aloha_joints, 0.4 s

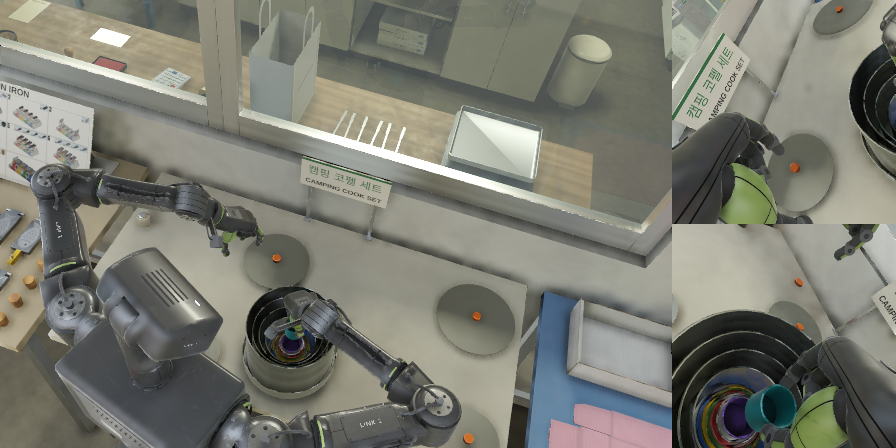R joints 85 45 -95 128 62 -54 35, 383 -50 166, 0 -1 -100, 57 82 -1, 24, tips 15 20 124, 15 73 125, 6 45 63, -10 43 56, -22 42 51. L joints 97 58 -90 125 74 -63 41, 440 153 252, -1 -1 -100, -86 50 1, 44, tips 15 -6 124, 15 -88 125, 6 -44 74, -10 -40 66, -21 -39 59. Torso joints 452. Base. Camera -200 -408 1441, 56 27 -78, 55 -83 9
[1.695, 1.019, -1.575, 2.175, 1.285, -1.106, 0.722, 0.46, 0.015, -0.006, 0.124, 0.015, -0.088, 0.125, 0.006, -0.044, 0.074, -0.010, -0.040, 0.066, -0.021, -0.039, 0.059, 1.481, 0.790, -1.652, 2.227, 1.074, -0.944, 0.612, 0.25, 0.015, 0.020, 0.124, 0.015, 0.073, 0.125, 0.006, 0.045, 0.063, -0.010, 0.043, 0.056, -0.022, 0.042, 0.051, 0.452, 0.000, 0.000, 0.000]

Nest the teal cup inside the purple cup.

[1.694, 1.020, -1.576, 2.176, 1.284, -1.104, 0.722, 0.47, 0.015, -0.006, 0.124, 0.015, -0.088, 0.125, 0.006, -0.044, 0.075, -0.010, -0.040, 0.065, -0.021, -0.040, 0.059, 1.378, 0.767, -1.689, 2.197, 0.935, -0.907, 0.637, 0.09, 0.016, 0.035, 0.121, 0.017, 0.060, 0.122, 0.006, 0.045, 0.062, -0.010, 0.043, 0.056, -0.022, 0.042, 0.050, 0.452, 0.000, 0.000, 0.000]
